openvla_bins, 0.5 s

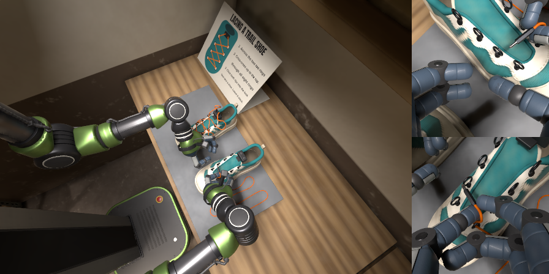R 52 141 693, 14 -29 95, 98 19 -8, 0, tips 0 -8 145, 12 5 145, -12 -21 97. L 23 70 728, 65 42 63, -40 90 -19, 15, tips 0 16 130, 12 -16 130, -12 -15 131. Base. Camera 800, 0 -41 -91

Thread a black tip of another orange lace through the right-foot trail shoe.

132 128 129 93 149 118 0 128 128 128 128 128 128 128 128 128 131 133 133 61 122 147 30 128 128 128 128 128 128 128 128 128 128 128 128
